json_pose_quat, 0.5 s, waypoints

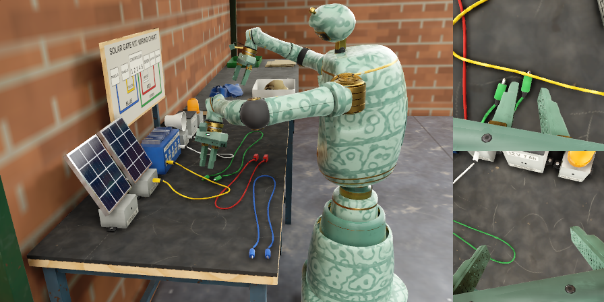R 511 -358 1080, 35 18 -92, 47 -88 0, 110. L 553 222 897, 17 30 -94, 89 -46 1, 28. Base. Camera 241 1526 1465, 17 -92 -36, -99 -17 -4
{"right": {"position": [0.511, -0.358, 1.080], "rotation": [0.049, -0.951, -0.235, -0.195], "gripper": 0.110}, "left": {"position": [0.553, 0.222, 0.897], "rotation": [0.085, -0.841, -0.511, -0.154], "gripper": 0.028}, "base": [0.000, 0.000, 0.000]}

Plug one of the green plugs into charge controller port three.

{"left": {"position": [0.554, 0.227, 0.853], "rotation": [0.087, -0.842, -0.511, -0.152]}}
